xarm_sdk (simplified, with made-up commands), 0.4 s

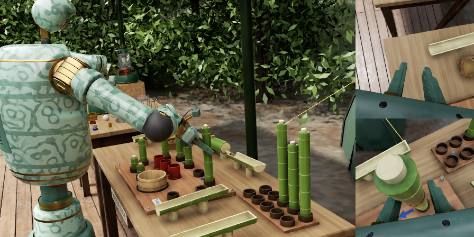R 513 -297 158, 64 -34 -69, -48 -88 -1, 45. L 426 389 288, 30 37 -88, 79 -62 1, 28. Base. Camera -401 -1567 660, 51 83 -23, 84 -54 -8
right.set_servo_cartesian([512.5, -297.1, 158.4, -179.0, -46.2, -29.4])
right.set_gripper_position(351)
left.set_servo_cartesian([425.8, 388.8, 288.0, 179.7, -28.7, 51.9])
left.set_gripper_position(217)
base.move(0.0, 0.0, 0.0)

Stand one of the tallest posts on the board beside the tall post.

right.set_servo_cartesian([460.3, -282.7, 196.2, -179.0, -46.2, -29.7])
left.set_servo_cartesian([425.8, 388.7, 288.1, 179.7, -28.7, 51.9])
